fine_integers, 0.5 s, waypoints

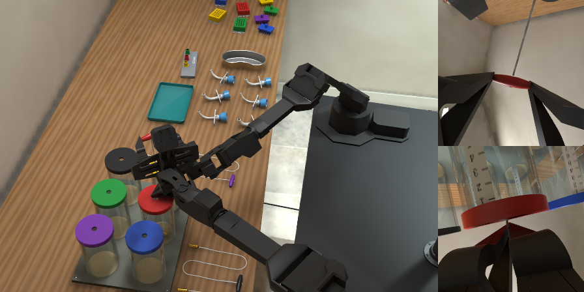R 550 84 183, 78 51 -36, -55 84 -1, 0. L 542 86 392, 59 -80 -7, 80 59 -4, 49. Camera 215 918 1241, 14 -69 -71, -98 -21 1
55037,8414,18280,-5677,18744,3777,0,54217,8567,39153,7337,15267,-7444,4913

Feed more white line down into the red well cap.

55293,8106,18034,-5660,18799,3713,2986,54198,8531,39099,7339,15277,-7446,3913
